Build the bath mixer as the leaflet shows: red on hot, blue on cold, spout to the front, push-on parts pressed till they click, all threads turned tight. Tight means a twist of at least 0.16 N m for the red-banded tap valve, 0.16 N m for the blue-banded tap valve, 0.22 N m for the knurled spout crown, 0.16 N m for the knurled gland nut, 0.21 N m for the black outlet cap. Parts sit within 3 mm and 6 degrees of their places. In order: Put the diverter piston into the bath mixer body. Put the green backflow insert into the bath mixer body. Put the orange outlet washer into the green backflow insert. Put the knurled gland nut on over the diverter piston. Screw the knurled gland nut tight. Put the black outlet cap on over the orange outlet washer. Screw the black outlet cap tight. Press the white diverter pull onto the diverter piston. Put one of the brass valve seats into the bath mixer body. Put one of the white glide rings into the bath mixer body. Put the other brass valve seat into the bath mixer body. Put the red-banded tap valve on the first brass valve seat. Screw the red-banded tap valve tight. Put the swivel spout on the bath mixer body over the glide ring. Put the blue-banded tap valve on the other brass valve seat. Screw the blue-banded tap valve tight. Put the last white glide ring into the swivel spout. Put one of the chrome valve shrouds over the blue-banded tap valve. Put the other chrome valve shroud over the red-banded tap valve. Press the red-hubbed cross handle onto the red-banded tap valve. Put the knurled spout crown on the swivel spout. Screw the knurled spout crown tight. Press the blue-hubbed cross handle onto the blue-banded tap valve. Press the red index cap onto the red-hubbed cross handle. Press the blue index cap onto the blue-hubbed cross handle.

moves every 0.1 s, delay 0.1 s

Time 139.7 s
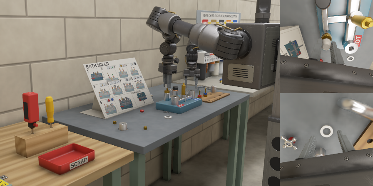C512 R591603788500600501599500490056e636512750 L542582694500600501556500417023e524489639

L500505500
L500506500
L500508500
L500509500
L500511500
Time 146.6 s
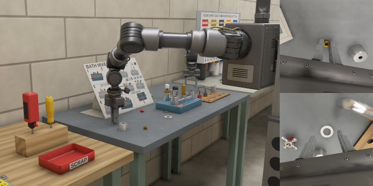C512 R591603788500600500599500490056e636512750 L473607618500600501556500417015e494504569

L530474522
L536476527e502482516
L539479529500500500500e502484520
L540482529
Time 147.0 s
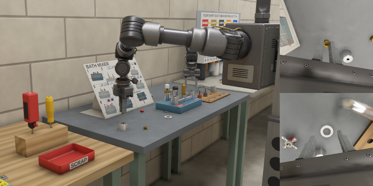C512 R591603788500600500599500490056e636512750 L486597627500600500556501417015e495498575

L540483529
L540485529
L541486530
L541487531
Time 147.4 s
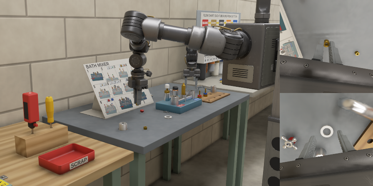C512 R591603788500600501599500490056e636512750 L502591638499600501556501417015e496495583

L541488530
L541488530e511489538
L541489530
L541490530
